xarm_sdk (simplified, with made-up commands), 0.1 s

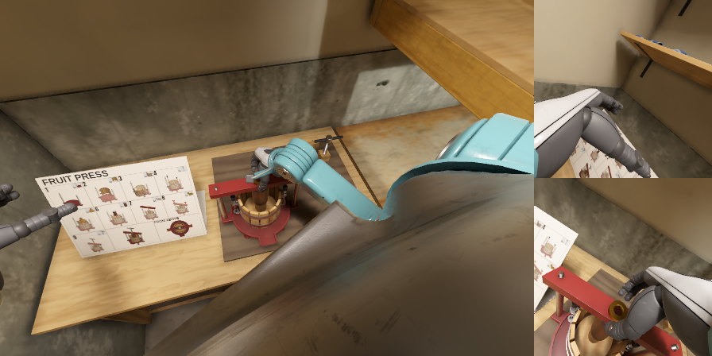R 380 -267 262, 11 20 -97, 89 -45 1, 53, tips 15 13 124, 22 81 126, 4 81 125. L 433 120 490, 55 -77 -32, -81 -59 1, 96, tips 15 12 123, 21 -106 124, 4 -106 125. Base. Head -39 55. Camera 71 -46 802, 44 -36 -82, -63 -77 0
right.set_servo_cartesian([380.2, -266.9, 261.9, 179.6, -13.3, 63.2])
right.set_gripper_position(471)
right.move_thumb(15.0, 12.6, 123.8)
right.move_index(21.6, 81.1, 125.9)
right.move_middle(3.8, 80.6, 125.0)
left.set_servo_cartesian([432.7, 120.2, 489.6, 179.0, -71.3, -53.1])
left.set_gripper_position(850)
left.move_thumb(15.1, 11.9, 123.1)
left.move_index(21.2, -105.6, 124.3)
left.move_middle(4.1, -106.2, 125.3)
base.move(0.0, 0.0, 0.0)
head.move(-39.3, 55.1)

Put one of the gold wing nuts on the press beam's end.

right.set_servo_cartesian([380.2, -266.9, 270.9, 179.6, -13.2, 63.1])
right.set_gripper_position(473)
right.move_index(21.6, 81.3, 125.9)
right.move_middle(3.7, 80.7, 124.9)
base.move(-0.2, -0.1, 0.0)
head.move(-39.2, 55.0)
